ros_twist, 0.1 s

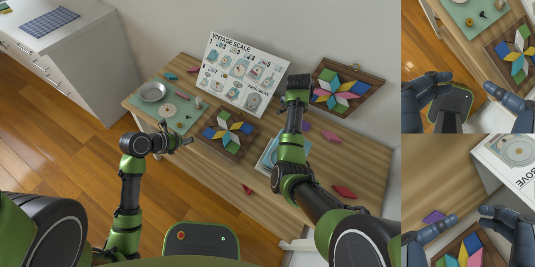R 690 -365 915, 53 -9 -84, 75 51 42, 33, tips 0 -25 130, 12 24 131, -12 24 131. L 443 123 941, 37 -10 -92, 25 -95 20, 48, tips 0 33 130, 12 -32 131, -12 -32 131. Base. Camera 101 5 1621, 51 4 -86, 7 -100 0

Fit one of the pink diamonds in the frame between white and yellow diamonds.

right_twist: {linear: {x: -0.013, y: -0.152, z: -0.013}, angular: {x: -0.57, y: 0.27, z: 0.87}}
right_gripper: {position: 0.033}
right_thumb: {thumb_x: 0.000, thumb_y: 0.000, thumb_z: 0.000}
right_index: {index_x: 0.000, index_y: 0.000, index_z: 0.000}
right_middle: {middle_x: 0.000, middle_y: 0.000, middle_z: 0.000}
left_twist: {linear: {x: 0.000, y: 0.000, z: 0.000}, angular: {x: 0.00, y: 0.00, z: 0.00}}
left_gripper: {position: 0.048}
left_thumb: {thumb_x: 0.000, thumb_y: 0.000, thumb_z: 0.000}
left_index: {index_x: 0.000, index_y: 0.000, index_z: 0.000}
left_middle: {middle_x: 0.000, middle_y: 0.000, middle_z: 0.000}
cmd_vel: {linear: {x: 0.000, y: 0.000}, angular: {z: 0.00}}
